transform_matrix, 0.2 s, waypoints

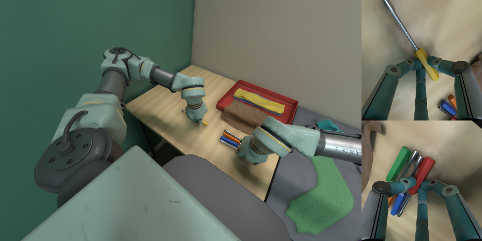R 411 -20 19, 29 1 -96, -95 -6 -29, 7, tips 0 -20 146, 6 5 146, -6 5 146. L 437 233 19, 30 0 -95, 95 0 30, 7, tips 0 19 147, 6 -5 147, -6 -5 146. Base. Camera 84 50 486, 49 41 -77, 64 -77 0
right matrix: 0.057 -0.954 0.294 0.411 -0.998 -0.056 0.012 -0.020 0.005 -0.295 -0.956 0.019; gripper: 0.007; thumb: 0.000 -0.020 0.146; index: 0.006 0.005 0.146; middle: -0.006 0.005 0.146
left matrix: 0.006 0.954 0.298 0.437 1.000 -0.005 -0.005 0.233 -0.003 0.298 -0.954 0.019; gripper: 0.007; thumb: 0.000 0.019 0.147; index: 0.006 -0.005 0.147; middle: -0.006 -0.005 0.146
base: 0.000 0.000 0.000

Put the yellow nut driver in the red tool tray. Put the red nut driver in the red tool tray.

right matrix: 0.057 -0.954 0.294 0.410 -0.998 -0.056 0.012 -0.020 0.005 -0.294 -0.956 0.023; gripper: 0.000; thumb: 0.000 -0.007 0.140; index: -0.009 -0.005 0.136; middle: 0.009 -0.005 0.135
left matrix: 0.006 0.955 0.297 0.437 1.000 -0.005 -0.005 0.233 -0.003 0.297 -0.955 0.024; gripper: 0.000; thumb: 0.000 0.004 0.140; index: -0.009 0.005 0.135; middle: 0.010 0.005 0.135
